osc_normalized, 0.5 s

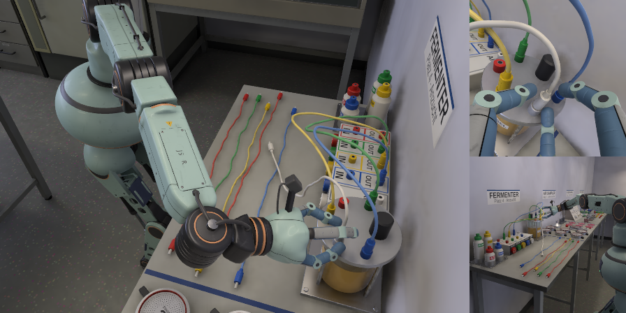R 655 -409 204, 80 51 -32, 52 -85 -6, 32, tips 0 -24 147, 21 12 147, -21 12 147. Base. Camera 602 -827 756, -23 69 -69, 95 31 -1

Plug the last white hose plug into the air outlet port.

[-0.263, -0.131, 0.154, 0.079, 0.053, -0.039, 0.56, 0.000, 0.000, 0.000, 0.000, 0.000, 0.000, 0.000, 0.000, 0.000, 0.000, 0.000, 0.000]
